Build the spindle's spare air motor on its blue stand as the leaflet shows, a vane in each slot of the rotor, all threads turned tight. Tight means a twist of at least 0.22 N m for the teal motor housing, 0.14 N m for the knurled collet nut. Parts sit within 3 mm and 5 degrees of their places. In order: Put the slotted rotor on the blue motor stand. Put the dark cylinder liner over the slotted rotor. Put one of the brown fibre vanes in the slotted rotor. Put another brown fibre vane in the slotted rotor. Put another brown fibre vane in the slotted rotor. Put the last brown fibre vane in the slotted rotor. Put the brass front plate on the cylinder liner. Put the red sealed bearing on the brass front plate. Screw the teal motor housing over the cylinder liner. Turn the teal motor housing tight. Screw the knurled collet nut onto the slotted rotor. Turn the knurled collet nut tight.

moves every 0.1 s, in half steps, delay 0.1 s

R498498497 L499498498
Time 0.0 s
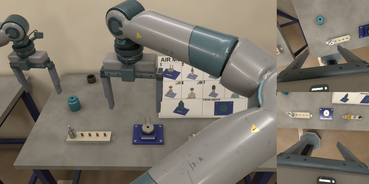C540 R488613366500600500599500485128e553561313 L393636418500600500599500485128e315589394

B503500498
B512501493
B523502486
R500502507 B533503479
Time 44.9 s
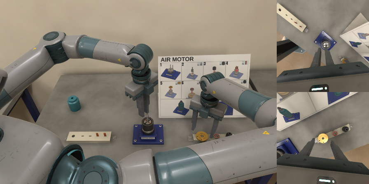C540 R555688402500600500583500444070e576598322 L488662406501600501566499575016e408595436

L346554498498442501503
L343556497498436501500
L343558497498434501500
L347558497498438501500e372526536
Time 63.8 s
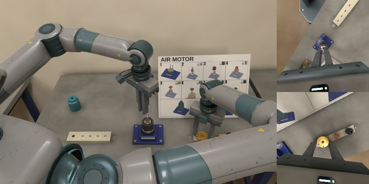C540 R556697403500600500582500443051e576601325 L493658406500600500432500573013e412587432

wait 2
R496484498 L486500504
R495466499 L470502513500500500506
R487438501500504500500 L443506529
R473414502499514498500 L417510544499500498508
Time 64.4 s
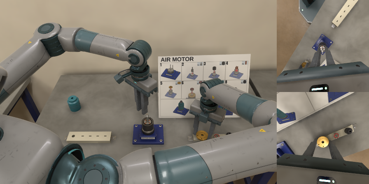C540 R555691403500600500581501442051e576599324 L488658409500600500432500573028e408587434

R445402505499544498500e493456511 L392512557
R416404507499576498500 L376514566500500500509
R400414508500600500500 L367516569
R400426508500612500500 L365518570500500500511
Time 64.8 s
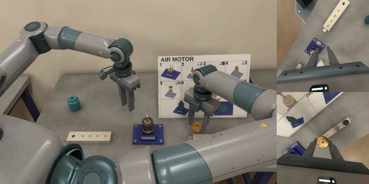C540 R545678404501600500557500418051e575592326 L471661419500600500432500573036e389589443

R406434506500618500500e481458543 L367518569
R411438506500622500500e477454548 L367518569501500502511
R413440507500624500500e476450546 L363516571
R412440508501626502500e472446547 L361518572501500502510
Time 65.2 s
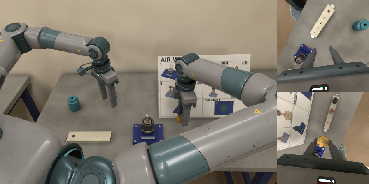C540 R528667406501600500484500401051e572585333 L447664432500600500432500573069e366591448

R409442507501626502500 L360518573
R405444507500624500500 L361518572500500500509
R396454508500622500500 L361516572
R385466510500618500500e447444575 L361518572498500501507e367518479
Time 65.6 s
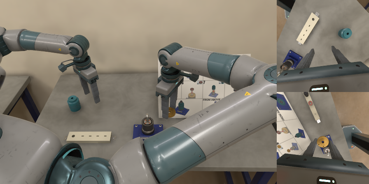C540 R515659407500600500430500429051e566576341 L428667443501600500432500573077e342595448

R388488510500602500500e446452578 L363518571
R400510508500576500500e449466574 L367520569501498502503
R429524505501548502500 L388528559
R459528501 L416542542
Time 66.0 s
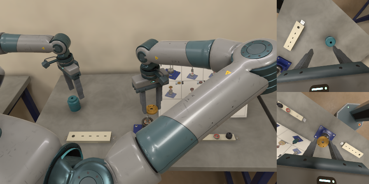C540 R498660409501600500405500469051e558569353 L406671455501600500432501573087e322598443

R483522498 L450546525
L475540512
R501504497 L490528503
hold
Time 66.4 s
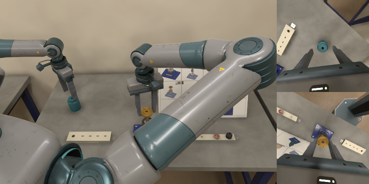C540 R496663409500600500404500473051e557570355 L400678459500600500432500573087e317602442

hold
hold
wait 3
R501498497 L502498496
hold
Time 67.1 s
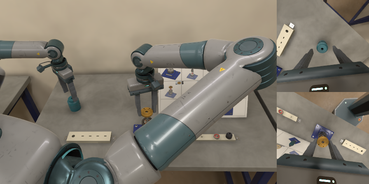C540 R496663409500600500404500473051e557570355 L400679459500600500432500573087e317602442

R502500496
hold
R501498497
hold
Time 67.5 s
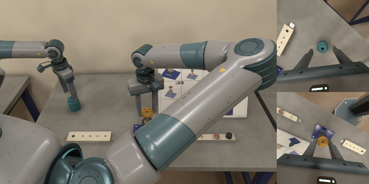C540 R497663409500600500404500473051e558571355 L400679459500600500432500573087e317602442

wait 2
R498498501
R498500504
R498504504
R498508501
R499510498
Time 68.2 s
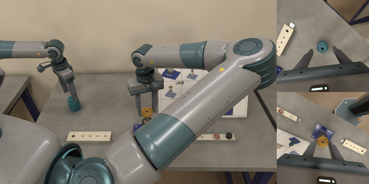C540 R496664410500600500404500473051e557571356 L400679459500600500432500573087e317602442

R499510498
R499510498
R499510498
R499510498
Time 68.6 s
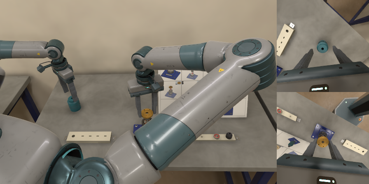C540 R496666410500600500404500473051e557572356 L400679459500600500432500573087e317602442

R499510498
R499510498
R501510497
R501510497
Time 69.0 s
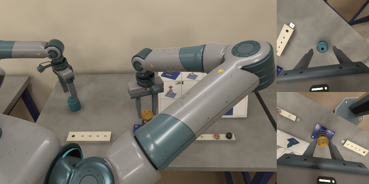C540 R496668410500600500404500473051e558573357 L400679459500600500432500573087e317602442

R501510497
R499510498
R499510498
R499512498
